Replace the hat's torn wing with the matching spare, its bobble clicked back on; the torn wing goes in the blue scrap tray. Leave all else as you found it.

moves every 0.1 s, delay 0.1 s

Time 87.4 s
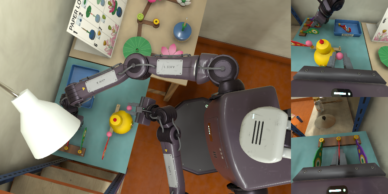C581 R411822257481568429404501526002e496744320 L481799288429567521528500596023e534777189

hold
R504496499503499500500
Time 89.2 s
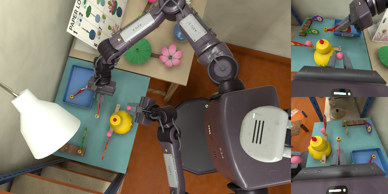C581 R452802294481572433404500527002e530731374 L481799288429567521528500596023e534777189

R531499521
R526500515
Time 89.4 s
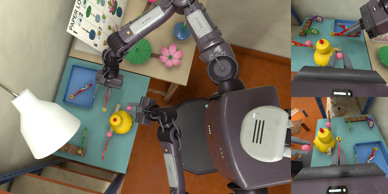C581 R460802300481572433404499527002e539728379 L481799289429567521528500596023e534777188

R520499510
R513499506
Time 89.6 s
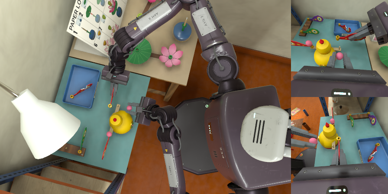C581 R466802304481572433404500527002e545726381 L481799288429567521528500596023e534777188

R506500502
R502500500
